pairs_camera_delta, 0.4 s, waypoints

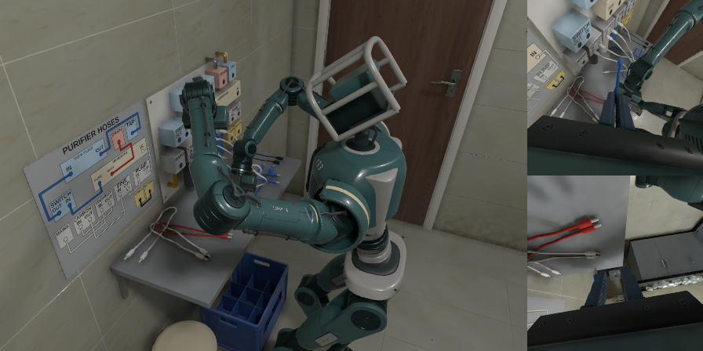R -98 116 1256, -18 98 -12, 96 15 -22, 28. L -148 -118 1096, 0 32 95, 100 2 -1, 5. Base. Camera 1763, 1 -83 -56

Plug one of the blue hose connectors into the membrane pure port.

R: position x=+0 y=+0 z=+0 grip=-1 | L: position x=+0 y=+0 z=-1 grip=-5
